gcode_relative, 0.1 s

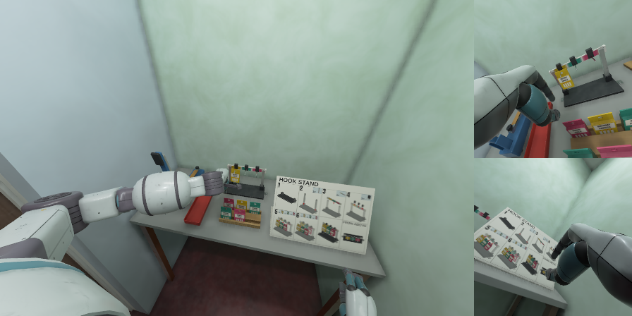R 471 -205 123, 86 -1 -51, 51 -1 86, 15, tips 21 33 153, 23 83 154, 8 54 93. L 673 340 171, 28 7 -96, -87 -41 -29, 12, tips 21 -35 153, 23 -81 155, 9 -54 93. Base. Head 23 32. Camera 120 35 744, 78 33 -53, 39 -92 0

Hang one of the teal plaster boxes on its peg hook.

T2 G91 G1 X-16.5 Y-3.8 Z-8.3 A0.1 B0.8 C-0.1 S13.1
